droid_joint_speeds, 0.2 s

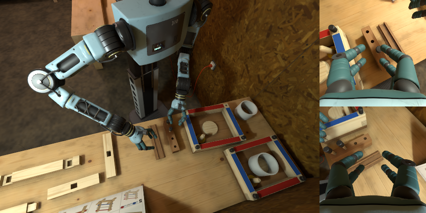R joints -40 73 -4 122 64 -17 74, 381 -262 149, 53 47 -71, 65 -76 -1, 41, tips 18 -29 131, 19 28 131, -19 29 131, -19 -29 132. L joints -12 4 -44 113 -3 -60 85, 360 -77 140, 46 -48 -75, -72 -69 -1, 32, tips 19 24 131, 19 -24 131, -19 -24 131, -19 24 131. Torso joints 837. Base. Camera 571 -379 906, -39 32 -86, 58 81 4

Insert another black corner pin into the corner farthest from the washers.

[0.03, -0.02, -0.03, -0.01, -0.01, -0.01, 0.00, 0.64, 0.000, 0.000, 0.000, 0.000, 0.000, 0.000, 0.000, 0.000, 0.000, 0.000, 0.000, 0.000, -0.06, -0.06, -0.21, -0.05, -0.14, 0.01, 0.05, 0.72, 0.000, 0.000, 0.000, 0.000, 0.000, 0.000, 0.000, 0.000, 0.000, 0.000, 0.000, 0.000, 0.003, 0.000, 0.000, 0.00]
